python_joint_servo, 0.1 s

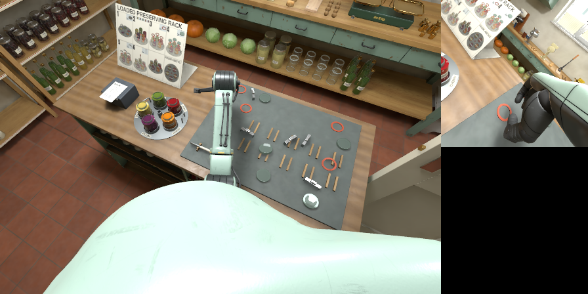R joints 20 25 94 -1 -81 2, 702 -206 102, 2 -1 -100, 93 -36 2, 16, tips 22 31 129, 23 81 131, 8 52 90, -13 49 80. Torso joints 653. Head -17 60. Camera 94 -19 796, 48 -14 -87, -29 -96 0
arm.servo_j([0.343, 0.444, 1.633, -0.019, -1.408, 0.027])
arm.gripper.move(0.016)
arm.move_thumb(0.022, 0.031, 0.129)
arm.move_index(0.023, 0.081, 0.131)
arm.move_middle(0.008, 0.052, 0.090)
arm.move_ring(-0.013, 0.049, 0.080)
torso.move(0.653)
head.move(-0.289, 1.050)

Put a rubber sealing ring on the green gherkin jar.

arm.servo_j([0.423, 0.425, 1.649, -0.021, -1.408, 0.024])
arm.gripper.move(0.012)
arm.move_thumb(0.022, 0.033, 0.129)
arm.move_index(0.023, 0.077, 0.131)
arm.move_middle(0.008, 0.052, 0.091)
arm.move_ring(-0.013, 0.048, 0.079)
